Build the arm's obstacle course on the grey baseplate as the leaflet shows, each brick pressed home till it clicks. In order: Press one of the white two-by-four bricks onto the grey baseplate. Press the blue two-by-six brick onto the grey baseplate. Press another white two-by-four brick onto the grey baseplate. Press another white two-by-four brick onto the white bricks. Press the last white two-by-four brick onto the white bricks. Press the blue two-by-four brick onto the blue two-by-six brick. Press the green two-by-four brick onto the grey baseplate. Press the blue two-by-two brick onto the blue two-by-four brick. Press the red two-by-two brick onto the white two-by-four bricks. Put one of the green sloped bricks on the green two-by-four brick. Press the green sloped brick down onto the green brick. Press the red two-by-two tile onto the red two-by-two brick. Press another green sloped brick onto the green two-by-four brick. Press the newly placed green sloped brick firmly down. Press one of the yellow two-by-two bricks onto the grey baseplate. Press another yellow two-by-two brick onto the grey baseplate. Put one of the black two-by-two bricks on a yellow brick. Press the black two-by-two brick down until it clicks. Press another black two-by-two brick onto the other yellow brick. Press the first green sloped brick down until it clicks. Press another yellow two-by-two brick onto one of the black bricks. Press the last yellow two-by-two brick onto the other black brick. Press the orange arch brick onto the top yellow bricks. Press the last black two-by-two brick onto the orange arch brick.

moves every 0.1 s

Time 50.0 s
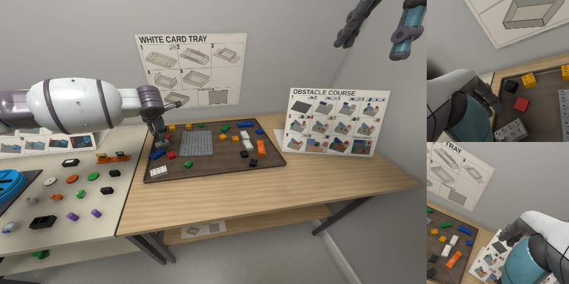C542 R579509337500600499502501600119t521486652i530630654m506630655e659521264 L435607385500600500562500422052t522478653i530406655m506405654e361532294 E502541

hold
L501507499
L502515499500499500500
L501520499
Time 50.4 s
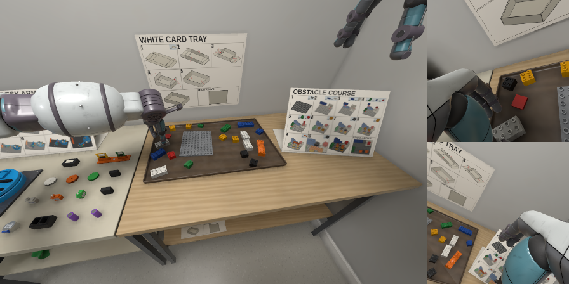C542 R578509337500600499502501600119t521486652i530630654m506630655e659521265 L436611385500600500563500422052t522478653i530406655m506405654e362534295 E502541

L500518500
L500517500
L500514500e502504502
L500511500e502501502
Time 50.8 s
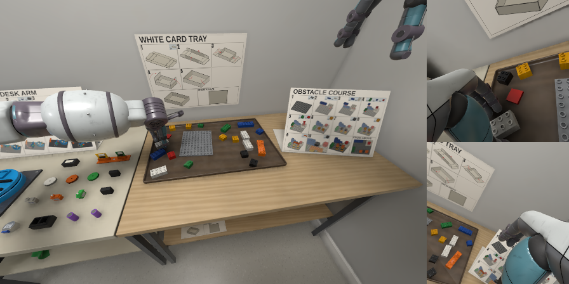C542 R578509337500600499502501600119t521486652i530630654m506630655e659521265 L436618385500600500563500422052t522478653i530406655m506405654e363537295 E502541

L500507500
L500504500
hold
hold
L500497500t500497500i500503500m500503500
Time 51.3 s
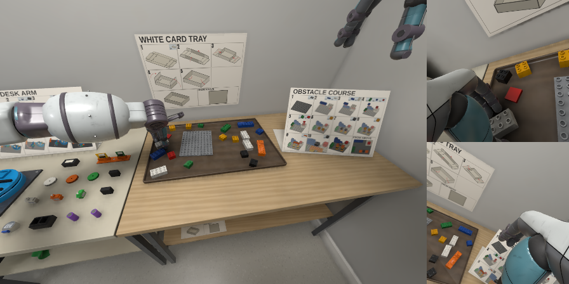C542 R578509337500600499502501600119t521486652i530630654m506630655e659521265 L436619385500600500563500422052t522478653i530406654m506405654e363537296 E502541

L500494500t500495500i500505500m500505500
L500494500m500505500
Lt499496500i500505500m500505500
Lt499497500i500505500m500505500
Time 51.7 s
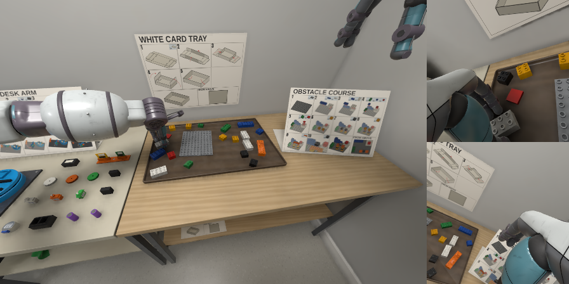C542 R578509337500600499502501600119t521486652i530630654m506630655e659521265 L436617385500600500563500422042t522473653i530411654m506411654e363536295 E502541

Lt500497500i500505500m500505500
Lt500496500i500505500m500505500
Lt500496500i500505500m500505500
Lt500496500i500505500m500505500
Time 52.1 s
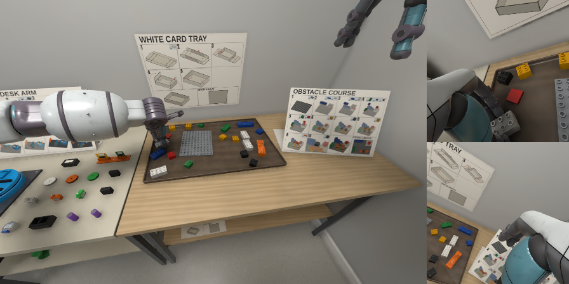C542 R578509337500600499502501600119t521486652i530630654m506630655e659521265 L436617385500600500563500422031t521469653i530418655m506418654e363536295 E502541

Lt500496500i500505500m500505500
Lt500496499i500502499m500501499
L500499500t501485496i500508497m500503498
L500491500500501500500t502476493i500514495m500506497
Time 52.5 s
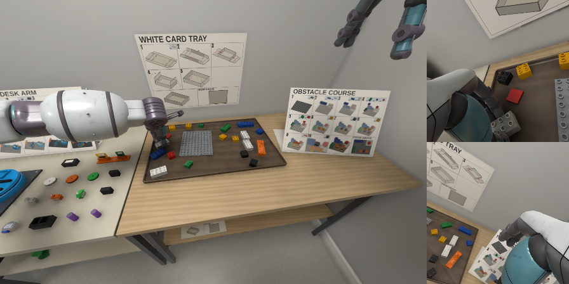C542 R578509337500600499502501600119t521486652i530630654m506630655e659521265 L436617385500600500563500422027t521468653i530420654m506419654e363536295 E502541

L501481501500502500500t502474492i500516495m500508497
L505474503500509500500i500517495m500509497
L509474505500516500500e495487494
L512481507500522500500e494489493
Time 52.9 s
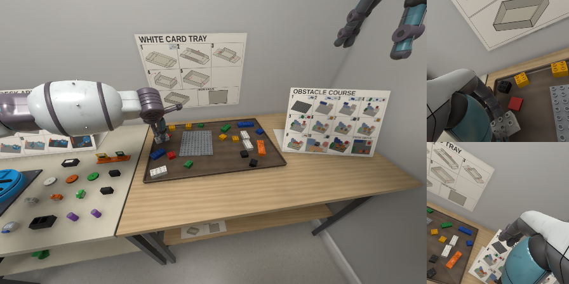C542 R578509337500600499502501600119t521486652i530630654m506630655e659521265 L437609386500600500555500417026t521466653i530420654m506420654e361533293 E502541

L514490508500526500500e494495493
L515497508500527499500e494498493
L515499509500528499500
L514500509500528499500
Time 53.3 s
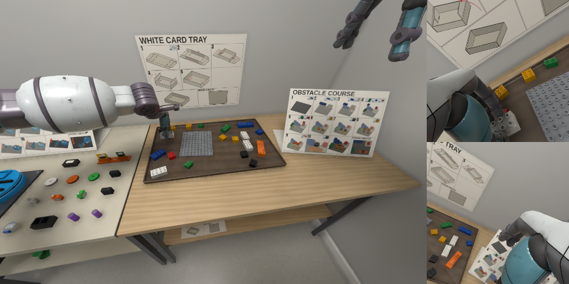C542 R578510337500600499502501600119t521486652i530630654m506630655e660521264 L443606390499600500521500402026t521466653i530421654m506420654e359532291 E502541

L515501509500528499500
L515500510501528498500e499500499
L515501509501528498500
L515501509500528499500
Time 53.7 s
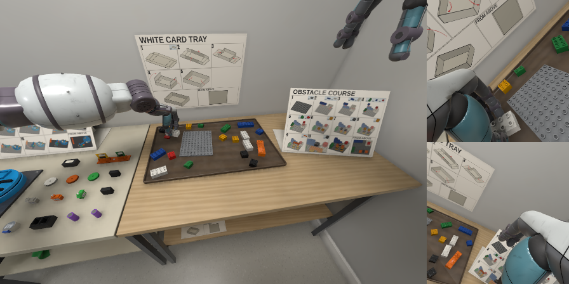C542 R579510337500600499502501600119t521486652i530630654m506630655e659521264 L450606394499600500474500403026t521466653i530421654m506420654e359531291 E502541

L515500509500528499500
L515500509500528499500
L515500509500528499500e512505513
L516501509500528499500e515507516
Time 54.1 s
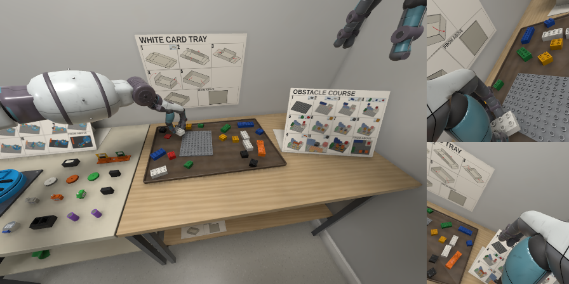C542 R578509337500600499502501600119t521486652i530630654m506630655e660521265 L457605397499600500437500422026t521466653i530421654m506420654e363533296 E502541

L516500510500528499500e517512517
L516500509500528499500e519516518
L515500509500528499500e522516519
L515502509499528500500
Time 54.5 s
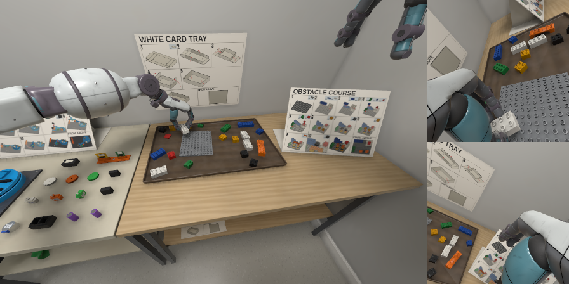C542 R578509337500600499502501600119t521486652i530630654m506630655e659521265 L463605401500600501414500449026t521466653i530421654m506420654e371538303 E502541

L515502509500527500500
L514507508500524500500
L511509506500520500500
L507512504500512501500e519508513
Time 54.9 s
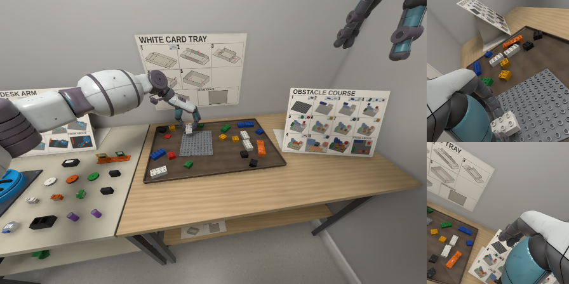C542 R578510337500600499502501600119t521486652i530630654m506630655e659521264 L469608405501600500401501488026t521466653i530421654m506420654e382545311 E502541

L503514502500506501500e510504506
L500509501t503475493
L500503500
hold
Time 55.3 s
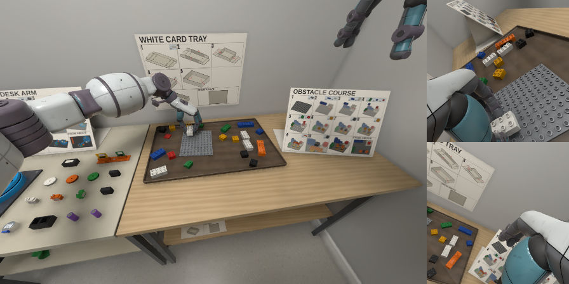C542 R578509337500600499502501600119t521486652i530630654m506630655e659521265 L470611405500600500400500494026t521466653i530421654m506420654e385546313 E502541

hold
L502506501499500500500
L503511502498499500500
L503512501
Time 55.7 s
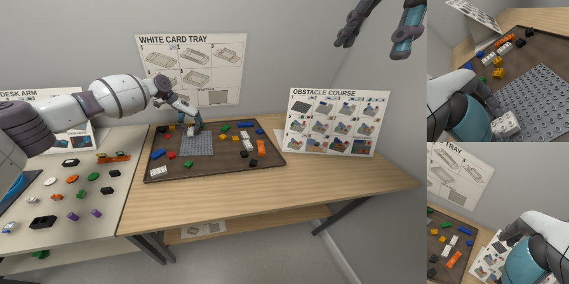C542 R579509337500600499502501600119t521486652i530630654m506630655e659521265 L471613406500600499400500494026t521466653i530421654m506420654e386548314 E502541

L500508501
L500504501
hold
L499502501
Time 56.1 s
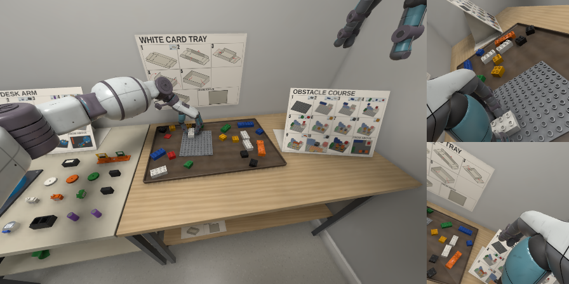C542 R578509337500600499502501600119t521486652i530630654m506630655e659521265 L471615406500600499400500493026t522466653i530421654m506420654e387549314 E502541

L498502501
L498502499
L499502498
L500502498
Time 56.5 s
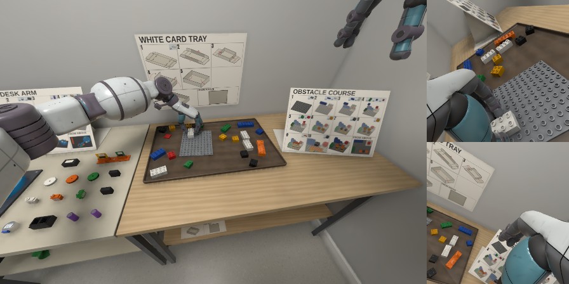C542 R578509337500600499502501600119t521486652i530630654m506630655e659521265 L471615406500600499400500493026t521466653i530421654m506420654e386549314 E502541

L501502498
L502502500
L502503501
L501508501
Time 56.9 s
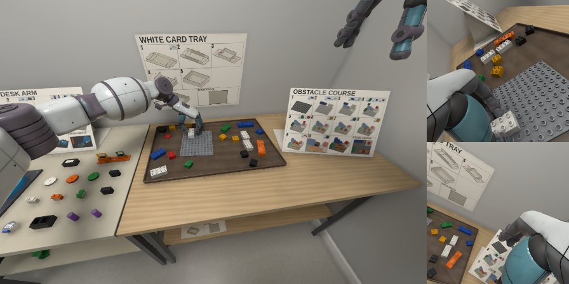C542 R579509337500600499502501600119t521486652i530630654m506630655e659521265 L471616406500600499400500493026t521467653i530421654m506420654e387549314 E502541

L499513501
L499516501
L499519501e501505500
L499517501
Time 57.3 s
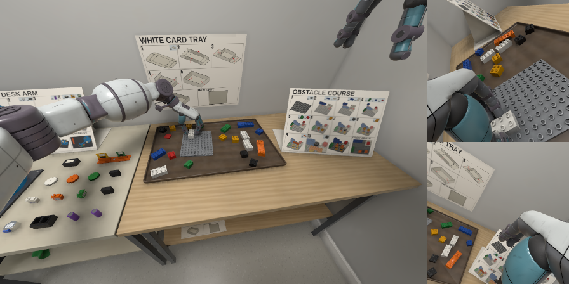C542 R578509337500600499502501600119t521486652i530630654m506630655e659521265 L471617406500600499400500493025t522467653i530421654m506420654e387550315 E502541

L499516501
L499510501
L499503501
L499502501
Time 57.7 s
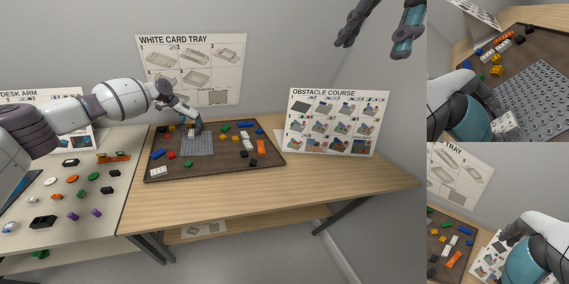C542 R578509337500600499502501600119t521486652i530630654m506630655e659521265 L471616406500600499400500493026t522467653i530421654m506420654e387549314 E502541

hold
hold
L499501500t502480495i499512496m500506498
L499500500t501493499i500504499m500502499
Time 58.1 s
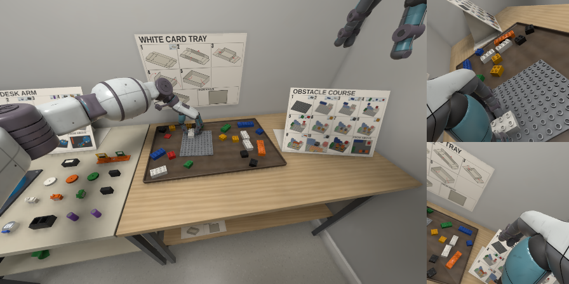C542 R578509337500600499502501600119t521486652i530630654m506630655e659521265 L471616406500600499400500493026t521467653i530421654m506420654e387549314 E502541

Lt500501500i501500500m500499500
Li500499500
hold
Lt500501500i500499500m500499500
L500499500t500503500i500497500m500497500
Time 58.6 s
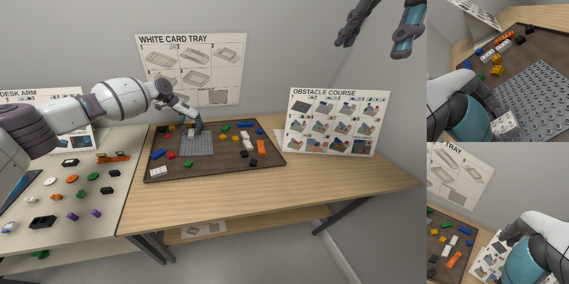C542 R578509337500600499502501600119t521486652i530630654m506630655e659521265 L471616405500600499400500493030t521469653i530419654m506418654e387549314 E502541

L500496500t500507500i500492500m500492500
L501489501t500509500i500489500m500489500
L503482501500499500500i500491500m500491500
L510477503500494500500e500485501
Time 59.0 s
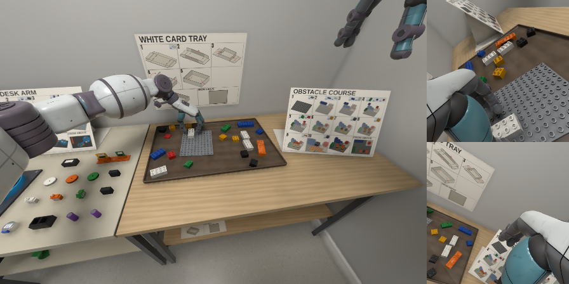C542 R578509337500600499502501600119t521486652i530630654m506630655e659521265 L472612406500600499400500492049t521477653i530408655m506408654e387547314 E502541

L519476506500489500500t500501500e503481503
L528481508500484500500
L534489510500481500500
L536496511501479500500
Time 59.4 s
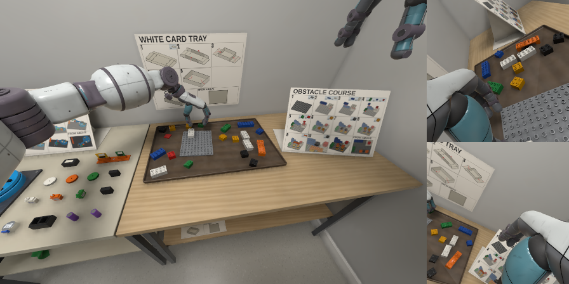C542 R578509337500600499502501600119t521486652i530630654m506630655e659521265 L482604409500600498404499471052t521479653i530406655m506406654e389540316 E502541

L536499511501479500500e515484508
L536500510501479500500e518481509
L537499511501479500500e521481509
L537500511501479500500e525480510
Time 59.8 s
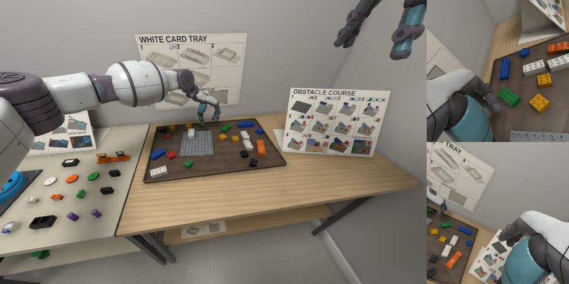C542 R578509337500600499502501600119t521486652i530630654m506630655e659521265 L497604414500600498418499443052t521478653i530406655m506406654e398533320 E502541

L537500511502479500500e529478511
L536501511502479500500e531479510
L536501511501479500500e537480511
L536500511501479500500
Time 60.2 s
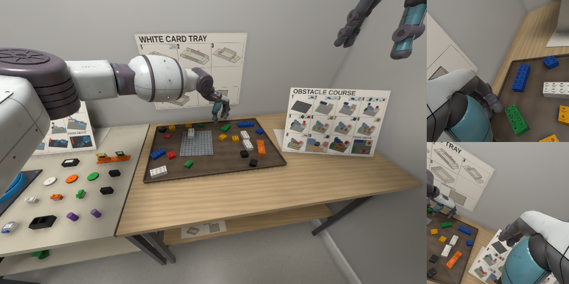C542 R579509337500600499502501600119t521486652i530630654m506630655e659521265 L511604418500600499437499423052t521478653i530406655m506406654e412525325 E502541

L537500511501479500500
L537500511501479501500
L537500511501479501500
L537500511501479501500e552494506
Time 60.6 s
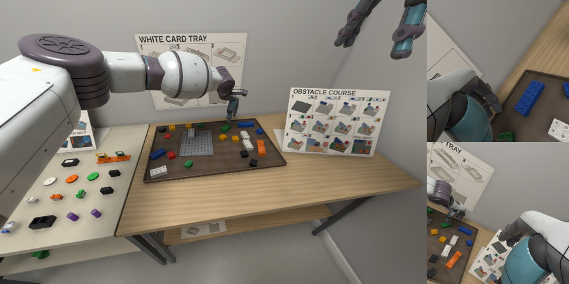C542 R578509337500600499502501600119t521486652i530630654m506630655e659521265 L526603423501600498463499407052t521478653i530406655m506406654e431521329 E502541

L536501511501479501500e555496504
L537502511502479501500e558500502
L535504510502479501500
L531510509501482501500
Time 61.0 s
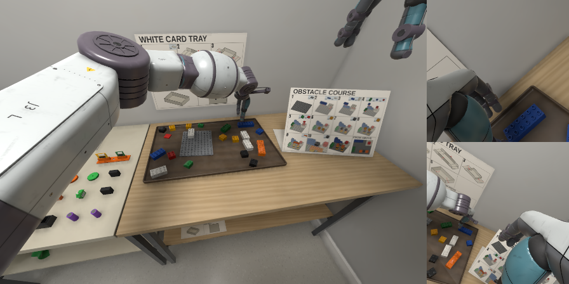C542 R578509337500600499502501600119t521486652i530630654m506630655e659521265 L543604428501600499497499400052t521478653i530406655m506406654e454522330 E502541

L525514507501486501500e542522498
L515517504501491501500e525526499
L506517502e510523500
L501511501e501514500
